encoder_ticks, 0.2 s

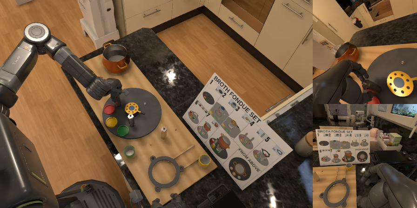R joints 117 99 -107 139 68 -59 82, 366 -311 230, 22 48 -85, 91 -42 0, 35, tips 15 21 124, 24 71 125, 6 72 125, -10 40 66, -22 39 60. L joints 99 42 -112 116 58 -92 124, 453 219 105, 0 -1 -100, -69 -72 1, 32, tips 15 -23 124, 23 -70 125, 6 -70 126, -10 -40 66, -21 -39 60. Torso joints 388. Base. Camera 244 -437 1074, 30 45 -84, 84 -55 0
3379,3177,826,3628,2825,1377,2981,35,15,21,124,24,71,125,6,72,125,-10,40,66,-22,39,60,3178,2521,768,3365,2702,1006,3461,32,15,-23,124,23,-70,125,6,-70,126,-10,-40,66,-21,-39,60,388,0,0,2048

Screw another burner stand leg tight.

3379,3178,826,3629,2825,1378,2982,35,15,21,124,24,72,125,6,71,125,-10,40,66,-21,39,60,3145,2449,808,3268,2816,881,3655,20,15,-28,124,23,-60,125,6,-64,126,-10,-40,66,-21,-39,60,387,0,0,2048
